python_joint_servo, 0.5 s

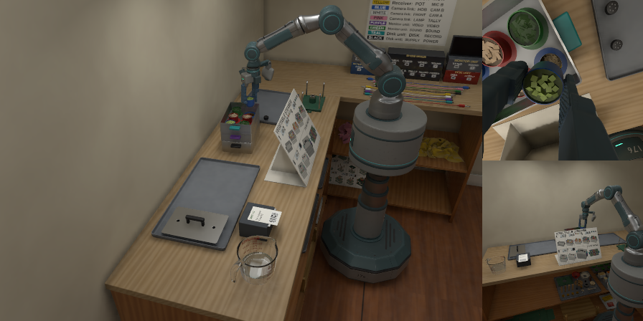R joints -10 41 78 0 61 -130, 668 111 201, 0 0 -100, -65 -76 0, 46. Torso joints 252. Base. Camera 161 1872 1116, 26 -78 -58, -96 -29 -3
arm.servo_j([-0.171, 0.719, 1.353, 0.003, 1.070, -2.270])
arm.gripper.move(0.046)
torso.move(0.252)
base.move(0.000, 0.000, 0.000)

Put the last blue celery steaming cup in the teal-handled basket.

arm.servo_j([-0.176, 0.786, 1.393, -0.005, 0.963, -2.261])
arm.gripper.move(0.040)
